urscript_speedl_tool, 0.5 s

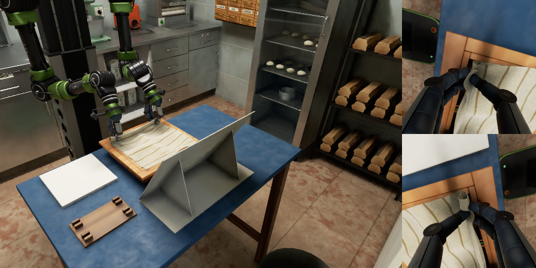R -325 645 964, 2 100 -3, -58 4 82, 0, tips 0 -7 146, 12 7 147, -12 6 147. L -190 645 1102, 3 100 -2, 82 -3 -57, 0, tips 0 8 146, 12 -7 147, -12 -7 147. Base. Camera 731, 2 54 84, 100 -3 0

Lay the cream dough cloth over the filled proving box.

speedl(in_tool([0.019, 0.057, -0.023, 0.03, 0.01, -0.01]), a=5) # right
rq_move(190) # right
set_thumb([0.000, -0.033, 0.003]) # right
set_index([0.000, 0.029, 0.002]) # right
set_middle([0.000, 0.027, 0.002]) # right
speedl(in_tool([0.019, -0.057, -0.023, -0.04, 0.01, 0.00]), a=5) # left
rq_move(189) # left
set_thumb([0.000, 0.031, 0.003]) # left
set_index([0.000, -0.031, 0.002]) # left
set_middle([0.000, -0.027, 0.002]) # left
set_base([0.000, 0.000, 0.000])
